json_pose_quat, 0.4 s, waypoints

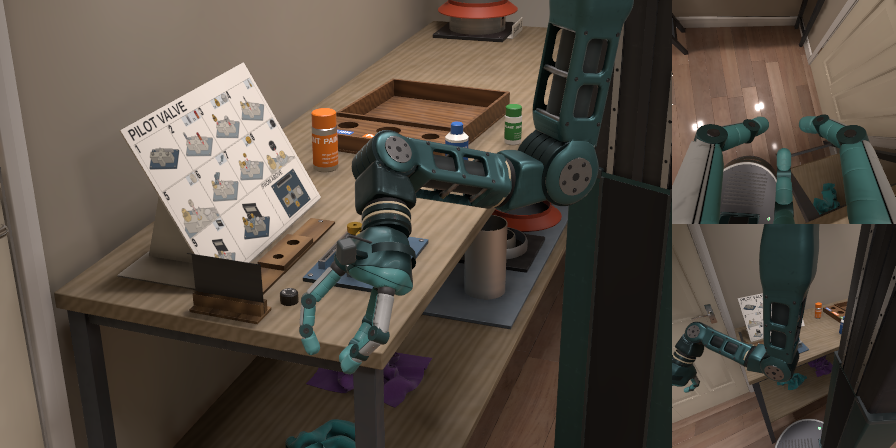R 507 -52 989, 54 -6 -84, -26 -96 -10, 42, tips 0 -29 152, 25 15 153, -26 15 152. Base. Camera 1254 736 1636, -63 -66 -40, -71 70 -3
{"arm": {"position": [0.507, -0.052, 0.989], "rotation": [0.009, -0.949, 0.139, -0.284], "gripper": 0.042, "thumb": [0.000, -0.029, 0.152], "index": [0.025, 0.015, 0.153], "middle": [-0.026, 0.015, 0.152]}, "base": [0.000, 0.000, 0.000]}

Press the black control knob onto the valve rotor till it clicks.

{"arm": {"position": [0.507, -0.053, 0.989], "gripper": 0.043, "thumb": [0.000, -0.030, 0.152]}, "base": [0.000, 0.000, -0.234]}
